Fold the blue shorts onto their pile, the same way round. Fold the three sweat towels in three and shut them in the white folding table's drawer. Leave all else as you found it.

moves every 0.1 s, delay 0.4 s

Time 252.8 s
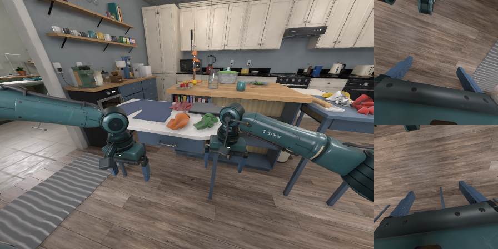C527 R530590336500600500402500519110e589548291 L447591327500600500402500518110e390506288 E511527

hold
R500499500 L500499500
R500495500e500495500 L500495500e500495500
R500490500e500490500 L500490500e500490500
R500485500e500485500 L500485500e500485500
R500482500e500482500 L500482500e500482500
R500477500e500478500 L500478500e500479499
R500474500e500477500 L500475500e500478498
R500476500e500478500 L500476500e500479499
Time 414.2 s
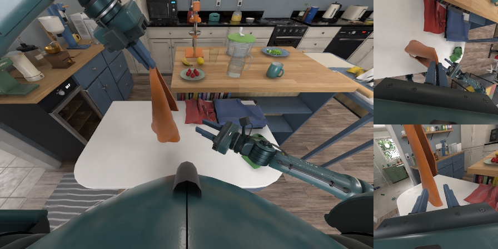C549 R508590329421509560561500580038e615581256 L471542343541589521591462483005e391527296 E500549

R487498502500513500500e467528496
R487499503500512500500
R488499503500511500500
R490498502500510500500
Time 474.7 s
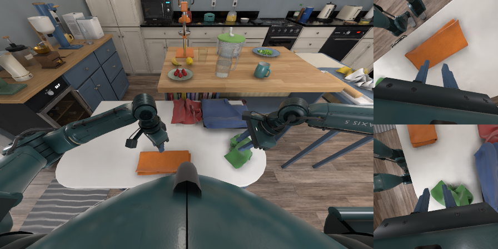C549 R549609318466594509503492600032e624533269 L467614317501600500429500570032e398573291 E500549

B500462500
B499464500
B499466500
B500468500
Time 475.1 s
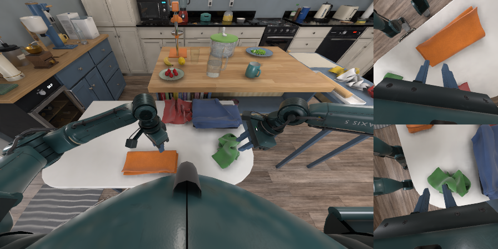C549 R549609318466594509503492600032e624533270 L467614317500600500429500570032e398573291 E500549

B500471499
B500475499
B500478500
B500482501
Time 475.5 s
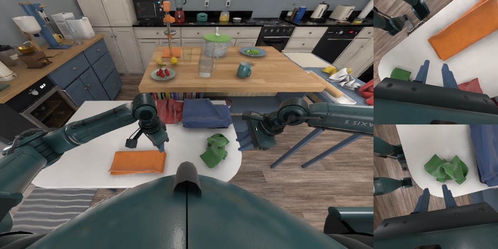C549 R549609318466594509503492600032e622533270 L467614317501600500429500570032e396573291 E500549

B500487500
B500491500
hold
hold
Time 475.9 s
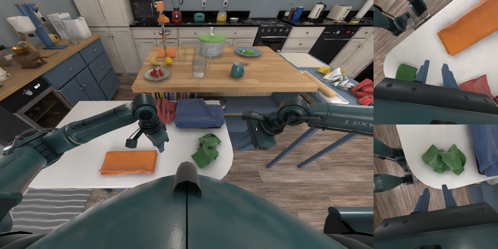C549 R549609318466594509503492600032e624533270 L467614317500600500429500570032e398573291 E500549

hold
hold
hold
R502498501500500502512 L504503501500497500514
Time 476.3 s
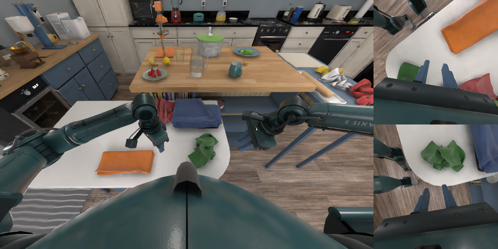C549 R549609318466594509503492600032e624533270 L467614317500600500429500570032e398573291 E500549

R505496503500500505500 L509506502500494500500
R508495505500500508500 L514509503500491500500
R510494505499500511500 L518511504500489500500
R510492506499501512500 L520514505500487500500
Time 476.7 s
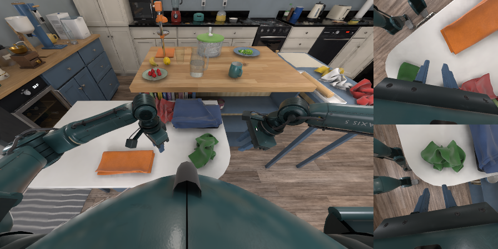C549 R549609318466594509503492600032e624533270 L467614317501600500429500570032e398573291 E500549

R511491507499501513500 L522515505500486500500
R511491507499500513500 L522515505500485500500
R512491507499500513500 L522515505500485500500
R512490507499500513500 L523516505500485500500
